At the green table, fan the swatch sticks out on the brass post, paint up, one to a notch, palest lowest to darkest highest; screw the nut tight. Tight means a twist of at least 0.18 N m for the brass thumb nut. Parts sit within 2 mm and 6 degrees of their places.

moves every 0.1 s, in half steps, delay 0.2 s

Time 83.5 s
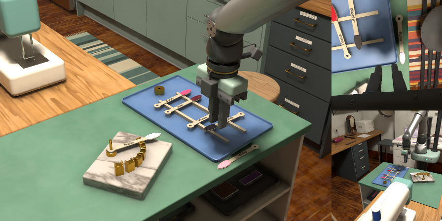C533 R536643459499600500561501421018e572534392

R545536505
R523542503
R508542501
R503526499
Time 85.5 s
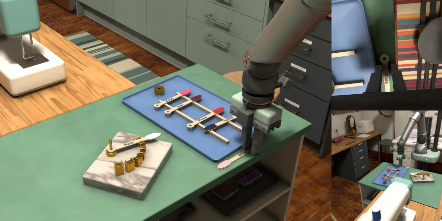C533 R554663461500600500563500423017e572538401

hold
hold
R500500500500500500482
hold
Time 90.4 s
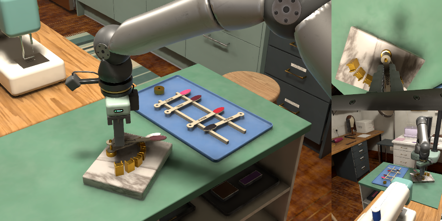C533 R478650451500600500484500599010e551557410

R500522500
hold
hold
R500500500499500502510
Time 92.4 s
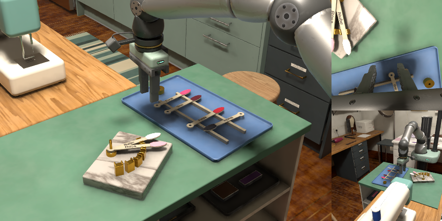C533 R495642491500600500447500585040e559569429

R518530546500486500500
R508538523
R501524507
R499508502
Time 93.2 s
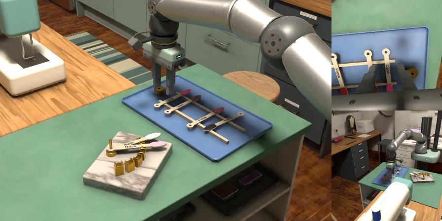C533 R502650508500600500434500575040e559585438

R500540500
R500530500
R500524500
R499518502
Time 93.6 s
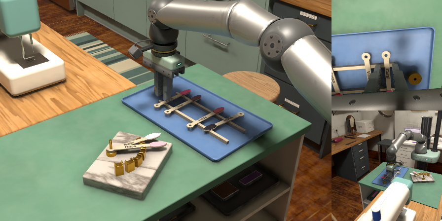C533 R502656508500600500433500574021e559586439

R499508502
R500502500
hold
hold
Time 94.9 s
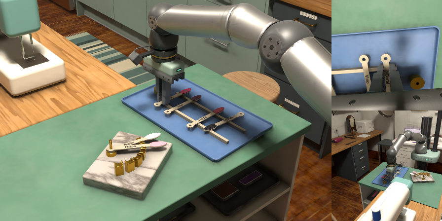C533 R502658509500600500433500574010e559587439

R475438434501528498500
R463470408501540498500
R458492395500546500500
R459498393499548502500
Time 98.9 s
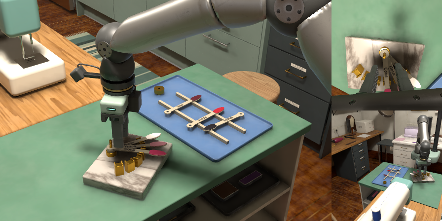C533 R480647450500600500515500599040e551554407

R585492568500450500500
R589500570500448500500
R588500572500448500500
R588500572500448500500
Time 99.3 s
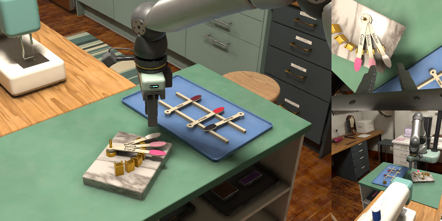C533 R498643465500600500480500598040e563550412

R585502568501450498500
R572510557501456498500
R556520544500466500500
R535530527500480500500
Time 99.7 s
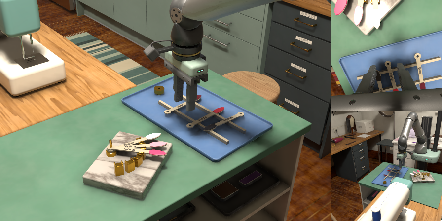C533 R517643480500600500444500583040e574549419

R515536510500492500500
R503524503
hold
R500500500
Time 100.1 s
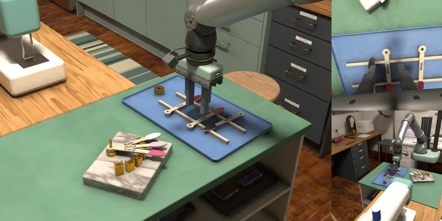C533 R523650485500600500433500575040e578552424

hold
R500504500500500500481
R499518502
R499536502
R500538500
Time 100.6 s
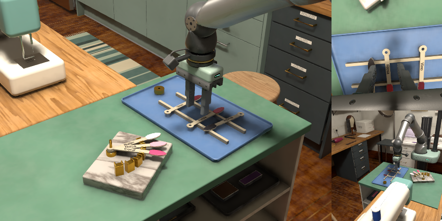C533 R523650485500600500434500575038e578552424

R500532500
R500524500
R500518500
R500508500500498500500
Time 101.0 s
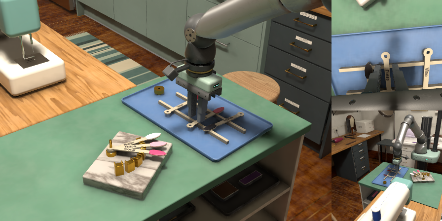C533 R523657485500600500434500575021e577555427

hold
R500500500
hold
R500500500500500500479
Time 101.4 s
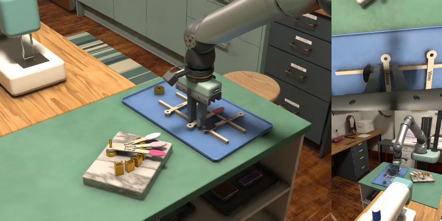C533 R523660485500600500433500574021e577556428

hold
hold
hold
R500496500
R500472500
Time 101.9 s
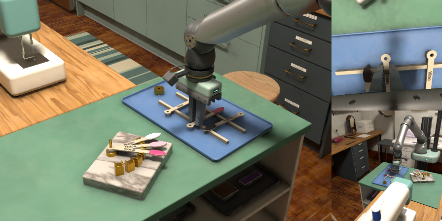C533 R523660485500600500433500574010e577556428

R496444499500504500500
R483424484500516500500
R462418470500530500500
R443444454500544500500
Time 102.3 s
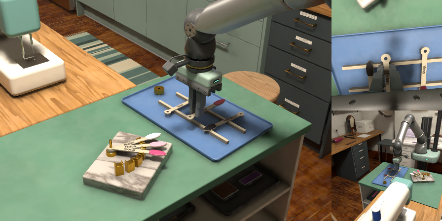C533 R522651485500600500435500576010e577553426

R432478443498554499500
R427496439498558499500
R426500438500558500500
R425502440500558500500
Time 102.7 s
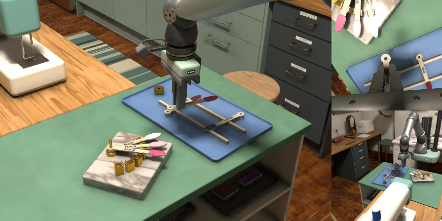C533 R509641474500600500466500594010e572549417

R425502440500560500500
R427500439500560500500
R429500440500558500500
R435502446500552500500
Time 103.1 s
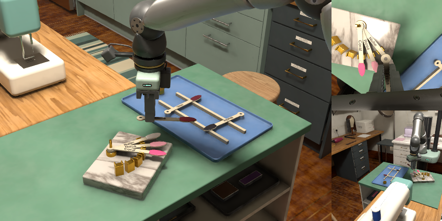C533 R493642460500600500511500599010e561549410

R447508455500544500500
R462518470500530500500
R477524482500518500500
R490516492499508502500
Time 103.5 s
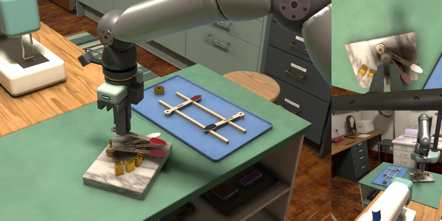C533 R480643449500600500546500589010e552552404

hold
hold
hold
R498504499
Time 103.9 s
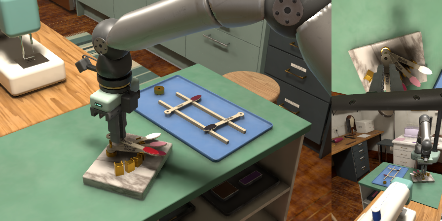C533 R478645447500600500551500586010e550553403

R498508499
R500510500
R500510500
R500510500
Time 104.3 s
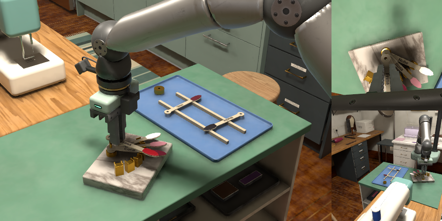C533 R478647447500600500551500586010e549554404

R500510500
R500516500
R500520500
R500518500
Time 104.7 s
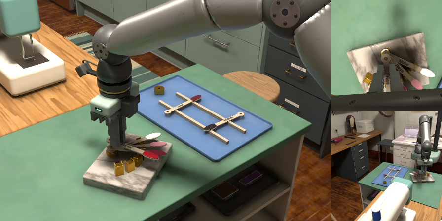C533 R478649447500600500551500586010e549554404

R500516500
R500518500
hold
hold
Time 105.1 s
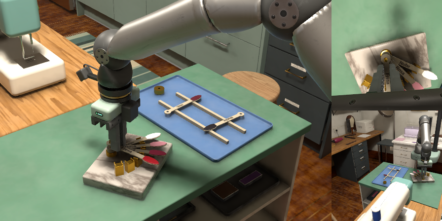C533 R478651447499600500551500586010e548555404

hold
R500502500502500501510
R500502500502500501508
hold
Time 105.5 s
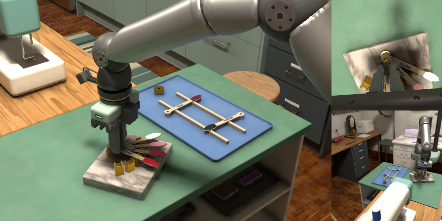C533 R478652447500600500551500586010e548556405

hold
R499494502
R500474504500498500500
R506456511500494500522
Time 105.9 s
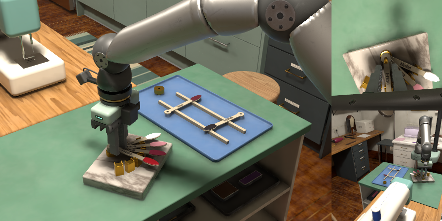C533 R478653447500600500551500586018e548556404

R522454537500476500500
R539466563500456500500
R546482579500448500500
R547494581498444499500
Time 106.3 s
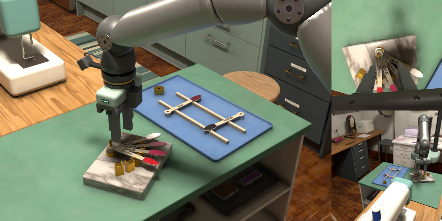C533 R481644453500600501539500592040e551554405

R547500581498444499500
R549500582500444500500
R549500582502444501500
R549502582502444501500
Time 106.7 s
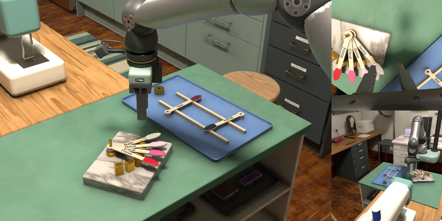C533 R492643471500600499497501600040e558556415

R548502579500444500500
R546502579500446500500
R542510573500452500500
R535518559500460500500
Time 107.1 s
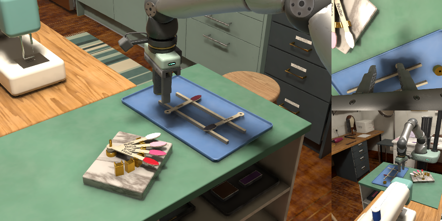C533 R503643489500600500456500590040e564561426

R522530537500474500500
R510536517502488501500
R502524505
hold
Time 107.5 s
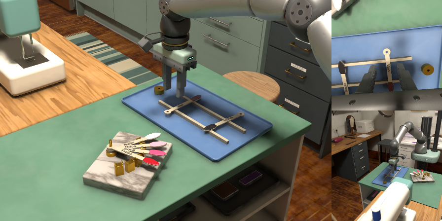C533 R509648500500600499434500575040e567569434

R500500500500500500500
hold
R500504500500500500481
R500520500
R499536502
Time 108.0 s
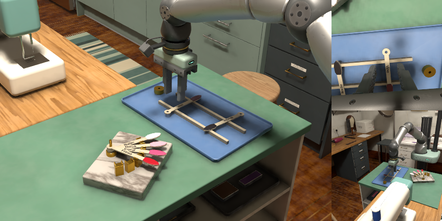C533 R509650501500600500433500575040e567569434

R499538502
R498530499
R501524498
R500518500
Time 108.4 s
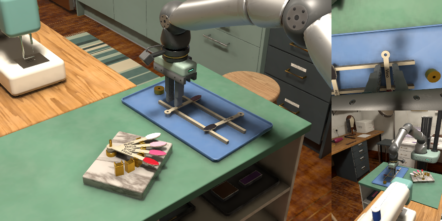C533 R509656501500600500433500575021e567572436

R500508500
R500502500
hold
hold
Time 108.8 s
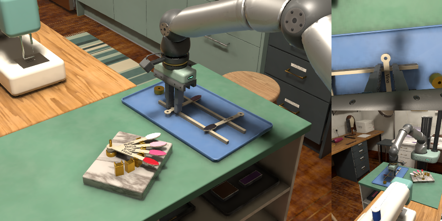C533 R509660501500600500434500575021e566573436

R500500500500498500479
hold
hold
hold
R500486500
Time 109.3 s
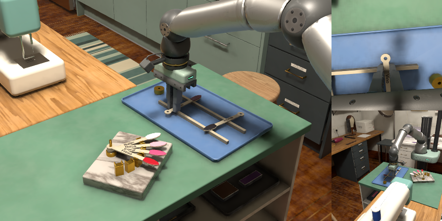C533 R509660501500600500433500574010e566573436

R500462500
R495438491500508500500
R485420477500520500500
R475428460501534498500
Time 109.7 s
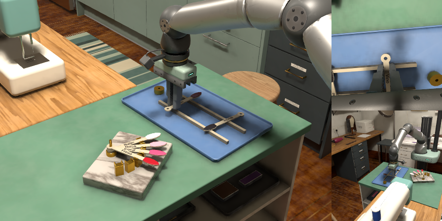C533 R509656501500600500433500574010e567572436

R468458446501546498500
R462486438498552499500
R461496435498554499500
R461500435500556500500
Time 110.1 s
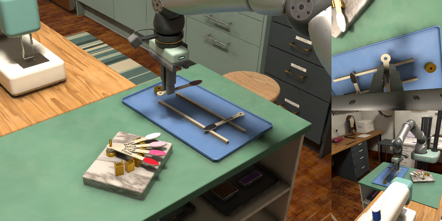C533 R504642493500600501453500588010e565563428

R461500435500556500500
R461500435500556500500
R461500435500556500500
R461500435500554500500
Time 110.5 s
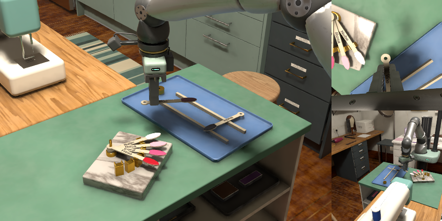C533 R496642478500600500494500600010e560558420

R461498435500554500500
R461500435500556500500
R461500435500556500500
R464502438500552500500
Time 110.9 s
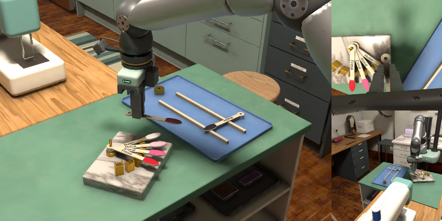C533 R487642464500600500536500593010e555554411

R468506444499546502500
R474512457499536502500
R483520474500524500500
R491520486500512500500
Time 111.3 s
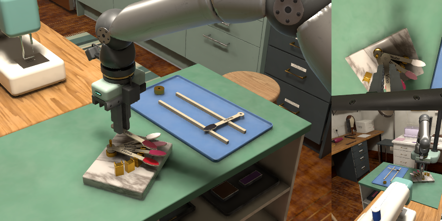C533 R479642450500600500570500572010e550553402

R498510495
hold
hold
R500506500
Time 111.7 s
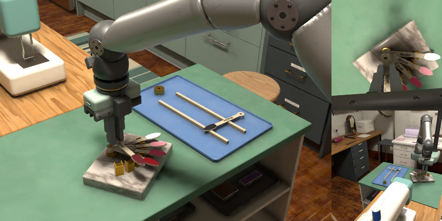C533 R476646446500600500578500563010e547553401

R500510500
R500510500500502500500
R500510500
R500514500
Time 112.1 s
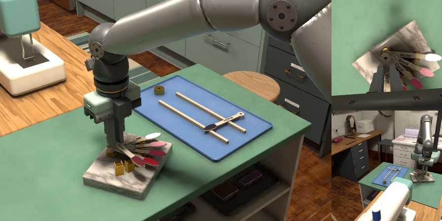C533 R476647446500600500578500563010e547554401

R500516500
R500524500
R500520500
R500512500
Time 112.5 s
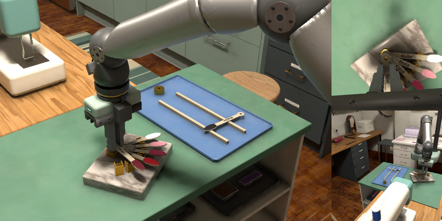C533 R476650446500600500578500563010e547554401

hold
hold
hold
R500508500493500495500
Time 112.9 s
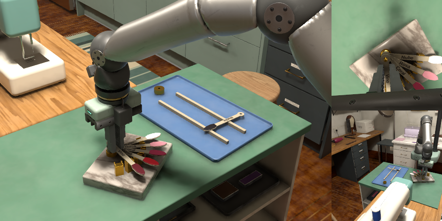C533 R476651446499600501578500563010e546555401

R500508500490500492500
R500510500490500492500
R500510500493500495500
R500510500495500496500
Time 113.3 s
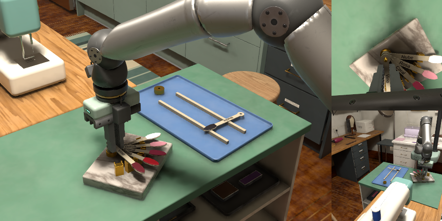C533 R476651446503600497578500563010e545557403

hold
hold
R500508500
R500504500
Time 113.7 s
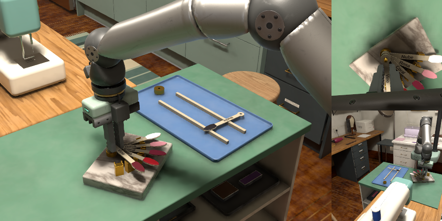C533 R476651446505600494578500563010e544558404

R500502500
R501500498
hold
hold
hold
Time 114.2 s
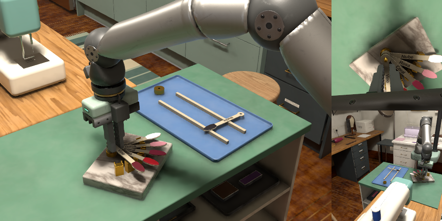C533 R477651446505600494578500563010e544558404

R500500500
R500504500
R500506500
R500506500
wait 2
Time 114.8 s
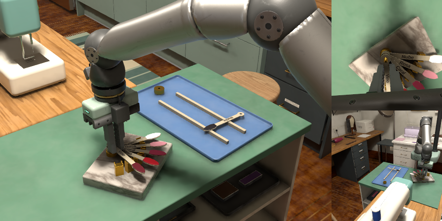C533 R477651446505600494578500563010e544559404

hold
R500500500500500500510
R500500500500500500508
hold
hold
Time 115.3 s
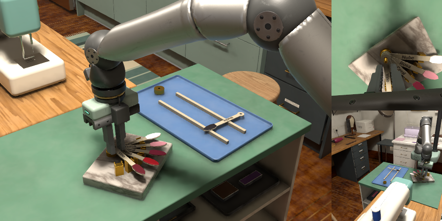C533 R477652446505600494578500563020e544559404

R501488503500502500500
R505466504500504500500
R524456516502514501520
R553464534502534501500
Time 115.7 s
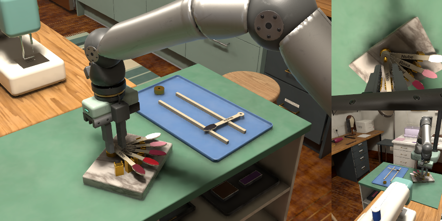C533 R477650446505600494579500562018e544558404

R574478547501548503500
R581490552501552503500
R583498552502552501500
R583500552503554499500
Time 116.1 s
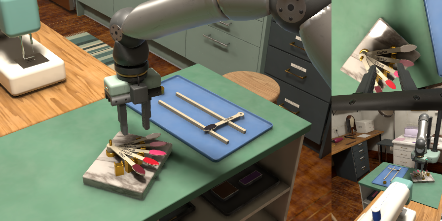C533 R489643454502600494593501538040e552552403

R583500552503554499500
R583500552503554499500
R583500552503552499500
R583500552503552499500
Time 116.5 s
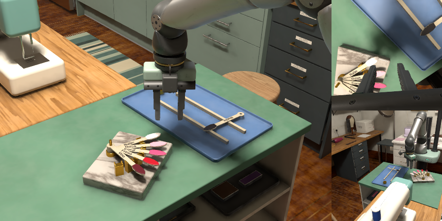C533 R508643466500600496600500497040e559547404

R582500554503554499500
R583500552503554499500
R583500552503552499500
R583500552503552499500
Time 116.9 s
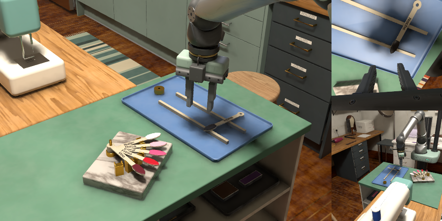C533 R526643477499600498590500457040e565545406

R576506547501548498500
R564514540501540498500
R545524529501528498500
R524534516503516499500
